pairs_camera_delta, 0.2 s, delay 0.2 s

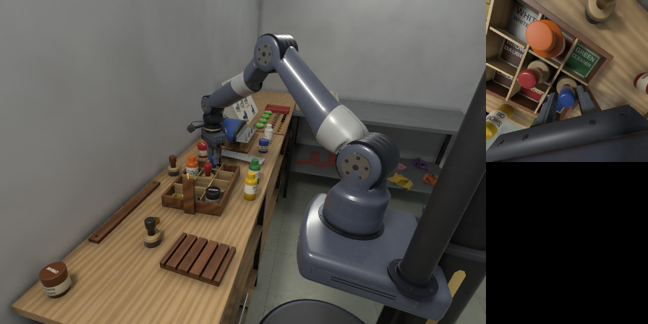R -121 -12 1086, -4 90 44, -58 -38 72, 40. Base. Camera 564, 5 -89 -45

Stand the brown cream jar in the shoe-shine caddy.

position x=-14 y=-42 z=-57 rotation rx=-0.5 ry=-0.6 rz=+0.7 grip=+28 | base forward=+0 left=+0 turn_left=+0.0
